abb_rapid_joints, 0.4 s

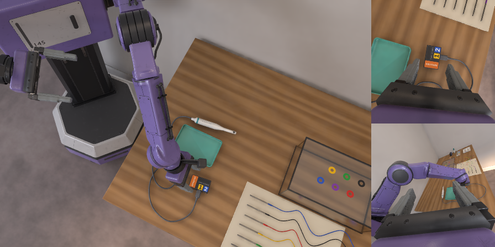R joints 142 63 64 143 74 12 60, 379 7 1169, 40 89 -20, 84 -45 -32, 94. L joints 118 -9 3 72 131 41 76, 658 239 813, 31 35 -88, 74 -67 0, 67. Torso joints 691. Camera 846 85 1866, -33 19 -93, 39 92 5
T_ROB_R: MoveAbsJ [141.7,63.2,63.9,142.9,73.6,12.5,60.2], vmax, fine, tool0;
T_ROB_R: g_MoveTo 94.0;
T_ROB_L: MoveAbsJ [117.5,-8.8,2.5,72.0,130.8,41.4,76.1], vmax, fine, tool0;
T_ROB_L: g_MoveTo 67.1;
Set_torso [690.7];

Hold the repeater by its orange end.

T_ROB_L: MoveAbsJ [111.5,-9.4,1.2,68.6,129.7,39.3,80.0], vmax, fine, tool0;
T_ROB_L: g_MoveTo 62.5;
